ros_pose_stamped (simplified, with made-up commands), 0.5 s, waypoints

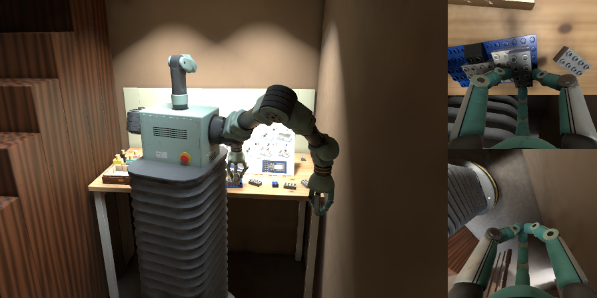R -21 -571 168, 0 0 -100, -60 -80 0, 0, tips 0 -5 146, 5 6 147, -8 6 147. L 397 -109 49, 0 0 -100, 70 -72 0, 31, tips 0 26 146, 22 -13 147, -17 -9 145. Base. Camera -1164 -656 810, 87 34 -34, 36 -93 -1
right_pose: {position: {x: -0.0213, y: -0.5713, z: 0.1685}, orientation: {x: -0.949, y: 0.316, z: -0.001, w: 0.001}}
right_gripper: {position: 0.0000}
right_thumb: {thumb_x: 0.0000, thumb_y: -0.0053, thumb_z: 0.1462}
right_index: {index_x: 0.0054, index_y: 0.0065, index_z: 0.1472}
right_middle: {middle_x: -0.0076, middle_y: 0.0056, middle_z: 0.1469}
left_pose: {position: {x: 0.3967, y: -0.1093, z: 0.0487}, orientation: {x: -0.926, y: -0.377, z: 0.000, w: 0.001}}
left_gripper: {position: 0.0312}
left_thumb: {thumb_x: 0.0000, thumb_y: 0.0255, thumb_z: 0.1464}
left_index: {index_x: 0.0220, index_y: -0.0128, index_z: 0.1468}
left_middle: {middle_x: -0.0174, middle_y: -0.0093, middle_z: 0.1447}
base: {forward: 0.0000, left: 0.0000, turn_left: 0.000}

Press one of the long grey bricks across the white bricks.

right_pose: {position: {x: -0.0213, y: -0.5713, z: 0.1684}, orientation: {x: -0.949, y: 0.316, z: -0.001, w: 0.001}}
right_thumb: {thumb_x: 0.0000, thumb_y: -0.0020, thumb_z: 0.1450}
right_index: {index_x: 0.0004, index_y: 0.0027, index_z: 0.1451}
right_middle: {middle_x: -0.0032, middle_y: 0.0036, middle_z: 0.1447}
left_pose: {position: {x: 0.3969, y: -0.1088, z: 0.0637}, orientation: {x: -0.926, y: -0.377, z: 0.001, w: 0.002}}
left_gripper: {position: 0.0376}
left_thumb: {thumb_x: 0.0000, thumb_y: 0.0282, thumb_z: 0.1467}
left_index: {index_x: 0.0246, index_y: -0.0139, index_z: 0.1469}
left_middle: {middle_x: -0.0216, middle_y: -0.0116, middle_z: 0.1453}
